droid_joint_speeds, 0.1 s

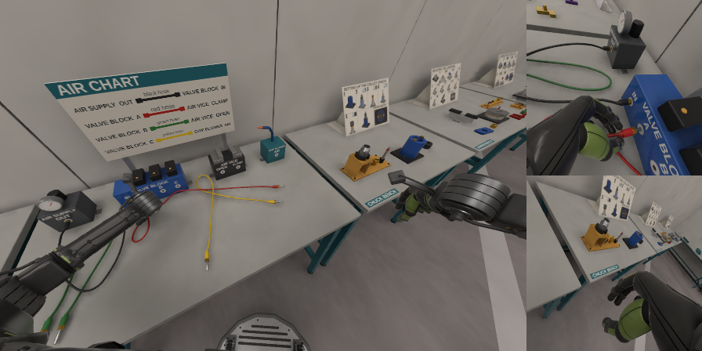R joints 103 85 -108 131 -130 78 -98, 407 -377 203, 1 0 -100, 86 -51 1, 28, tips 15 25 124, 24 68 125, 6 68 125, -10 40 66, -21 39 60. L joints 23 55 -38 94 13 -84 171, 500 496 47, 72 16 -67, 47 -83 30, 9, tips 15 -34 124, 24 -58 125, 6 -58 125, -10 -40 66, -21 -39 60. Torso joints 458. Base. Camera 104 4 630, 71 4 -70, 5 -100 0

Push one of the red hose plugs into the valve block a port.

[0.00, 0.00, 0.00, 0.00, 0.00, 0.00, 0.00, 0.71, 0.000, 0.000, 0.000, 0.000, 0.000, 0.000, 0.000, 0.000, 0.000, 0.000, 0.000, 0.000, 0.000, 0.000, 0.000, 0.00, 0.00, 0.00, 0.00, 0.00, 0.00, 0.00, 0.99, 0.000, 0.000, 0.000, 0.000, 0.012, 0.000, 0.000, 0.012, 0.000, 0.000, 0.000, 0.000, 0.000, 0.000, 0.000, 0.000, 0.000, 0.000, 0.00]
